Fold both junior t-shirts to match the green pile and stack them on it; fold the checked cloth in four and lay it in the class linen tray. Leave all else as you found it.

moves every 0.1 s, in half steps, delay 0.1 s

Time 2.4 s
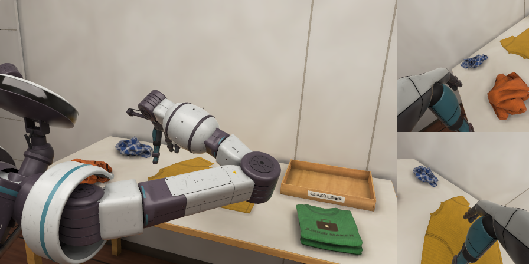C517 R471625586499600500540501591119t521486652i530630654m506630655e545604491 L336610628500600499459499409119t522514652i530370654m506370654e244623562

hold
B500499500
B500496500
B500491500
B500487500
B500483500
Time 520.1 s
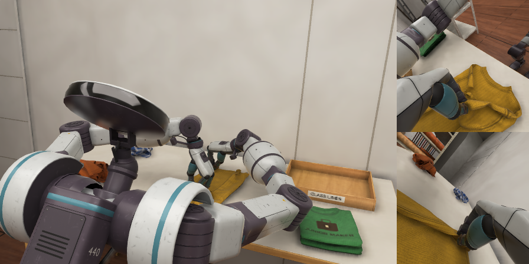C517 R522661648482592536424464554000t522547655i530564655m505561655e576637509 L500658578471594518420465549000t520455654i527435655m506438655e386609586

hold
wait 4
R502500499 L501500497
R506500498501498502500e507498495 L505500496
R509500496 L510500492e507494501
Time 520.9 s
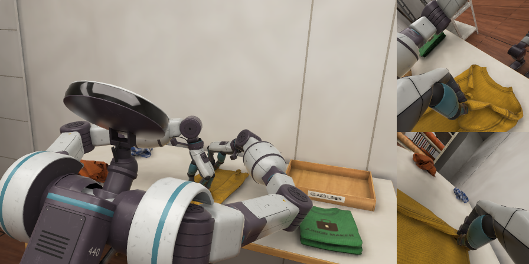C517 R522661648482592535424464554000t522547655i530564655m505561655e576637509 L501658577471594518420466550000t520455654i527435655m506438655e387609586

R511500496 L511500491
R507498497502500499500 L510500492
R507500497 L508504493
R507500497 L509502494
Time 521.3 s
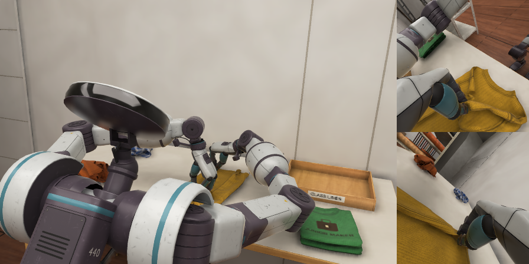C517 R524661647481591536424463553000t522547655i530564655m505561655e577637508 L503658576471594519420465550000t520455654i527435655m506438655e389609586

R507500497 L509502494498502501500
R504500499
L501500497500500500500
hold
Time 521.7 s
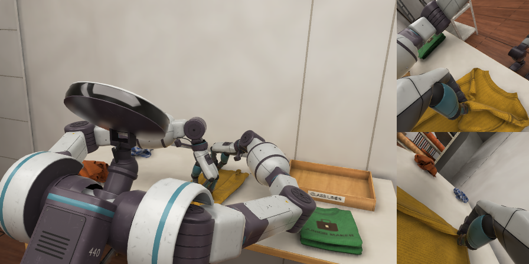C517 R526661647481591536424463553000t522547655i530564655m505561655e578638507 L504659575471594518421466550000t520455654i527435655m506438655e391609587

hold
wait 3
R502500499i499492497m501497498 L500500500499500498500t503477492
R504498499497500497500t500508497i499498499m501503499 L502500499499500496500t502485495i502509497m500500498
R504498499496500495500t500495498i500511501m500514500 L504500499496500495500t502501498i502490501m500487500
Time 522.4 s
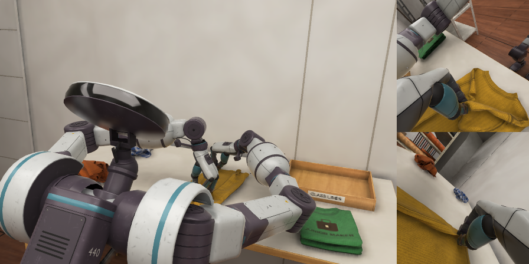C517 R526661647481591536424463553000t522547655i530564655m505561655e578637507 L504658575471594518420466550000t520455654i527435655m506438655e390609587

R504498499495502493500t500488499i500519501m500516500 L505500496496500495500t501511499i502484500m500484500
R507498497492502490500t500486499i500519499m500519500 L505500496497500493500t500514500i500481500m500485500
R509496496490502491500t500489500 L507500495496500491500i500486499m500488500
R509498496492504490500i500504499 L507500495494500491500t500505500i500495499
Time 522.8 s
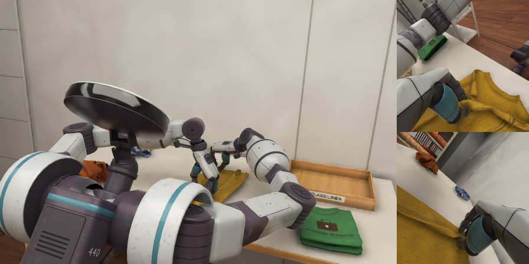C517 R527661646486594532423469555020t521537653i530579656m506577654e578634508 L506659574475596516419471551019t521462653i530422655m506423654e389611586

R509500496491502489500t500499500 L507500495494498491500
R511500496491502489500 L507500495495498493500m500499500
R509498496492502490500 L507500495495498493500
R509498494492502490500 L509498494494498491500
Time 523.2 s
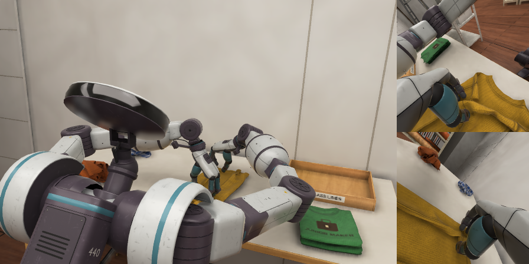C517 R530661645494596526422479559030t521533653i530583655m506584654e578629509 L507659572481597512417478551030t521467653i530417655m506416654e387614586

R510500494491502489500 L508498493494496491500
R512498493491504489500 L508500493494496491500
R513498495492504490500 L510500492494496491500e488506498
R513502495492502490500 L513498490493496488500
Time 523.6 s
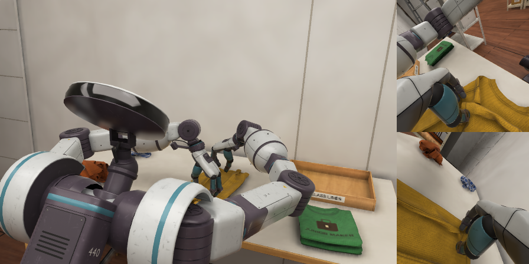C517 R532661643502598520422489561030t521533653i530583655m506584654e577625511 L509658571487599508415485550030t521467653i530417655m506416654e386616586

R515498494491502489500 L513498488492496486500
R514498492491502489500 L511500489492496486500
R514498492493502492500e500478504 L511498491493496488500
R512498493494502496500 L510498492496494491500
